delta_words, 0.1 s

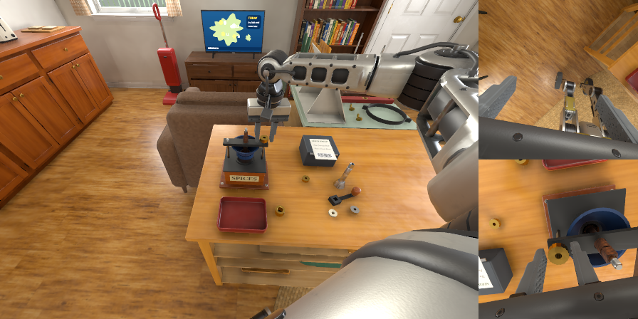R 79 362 450, 0 100 0, -100 0 -4, 34. L -426 122 127, 0 100 0, 89 0 45, 110. Base. Head -27 46. Camera 549, 0 72 70, 100 0 0

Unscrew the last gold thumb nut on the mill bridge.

R right 0 cw 30 close 1 L right 0 B500500500
